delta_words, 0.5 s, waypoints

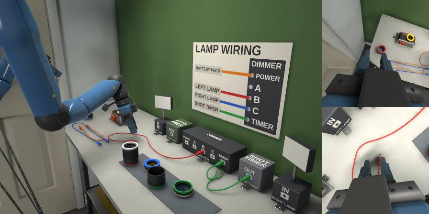R -130 388 943, 28 96 2, 7 0 -100, 28. L -566 172 1233, 53 70 48, 68 0 -74, 30. Base. Camera 448, -1 29 96, 100 2 0

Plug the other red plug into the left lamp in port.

R left 7 down 4 near 7 cw 8 tipleft 1 close 4 L right 0 tipaway 0 B500500500
